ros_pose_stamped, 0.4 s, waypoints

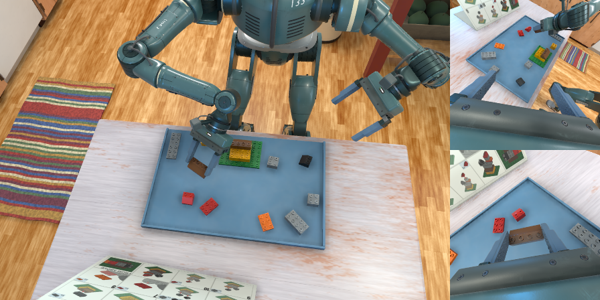R 545 -162 842, 64 -34 -69, -47 -88 0, 62. L 420 222 978, 33 -69 -64, -90 -44 1, 110. Base. Camera 974 49 1735, -48 -14 -87, -18 98 -6
right_pose: {position: {x: 0.5451, y: -0.1619, z: 0.8420}, orientation: {x: 0.893, y: -0.223, z: 0.379, w: 0.095}}
right_gripper: {position: 0.0624}
left_pose: {position: {x: 0.4204, y: 0.2218, z: 0.9779}, orientation: {x: 0.769, y: -0.479, z: 0.357, w: 0.228}}
left_gripper: {position: 0.1100}
base: {forward: 0.0000, left: 0.0000, turn_left: 0.000}

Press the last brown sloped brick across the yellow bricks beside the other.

right_pose: {position: {x: 0.4915, y: -0.0903, z: 0.8420}, orientation: {x: 0.919, y: -0.059, z: 0.389, w: 0.025}}
right_gripper: {position: 0.0525}
left_pose: {position: {x: 0.4204, y: 0.2219, z: 0.9768}, orientation: {x: 0.768, y: -0.480, z: 0.357, w: 0.228}}
base: {forward: -0.0006, left: 0.0000, turn_left: 0.000}
